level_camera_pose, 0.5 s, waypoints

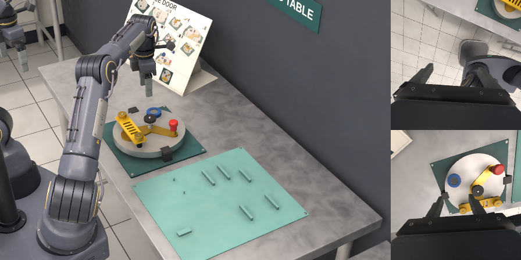R -154 1015 1588, 1 100 0, 32 0 -95, 62. L -538 864 1496, 0 100 0, 70 0 -72, 110. Base. Camera 1172, 0 60 80, 100 -1 0
R461754647501600500532500405062 L366716624500600500570500428110 B500500500

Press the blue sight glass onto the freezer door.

R444747637500600500533500406062 L365716624500600500570500428110
